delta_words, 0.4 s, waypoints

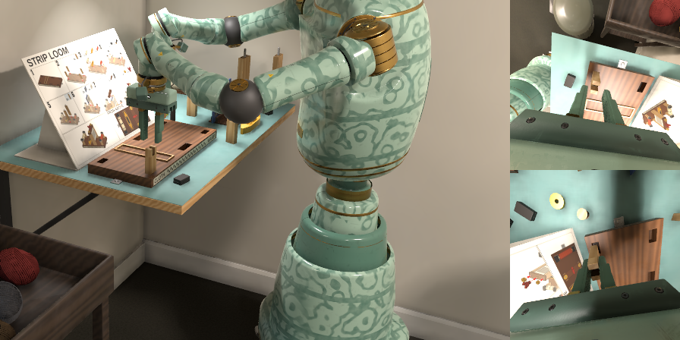R -222 636 1914, 0 100 0, 93 0 -36, 15. L -206 621 1567, 0 100 0, -93 0 36, 27. Base. Camera 741, 3 40 91, 100 -7 0

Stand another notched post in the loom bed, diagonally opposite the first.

R right 4 down 5 tipaway 0 close 15 L right 0 B500500500
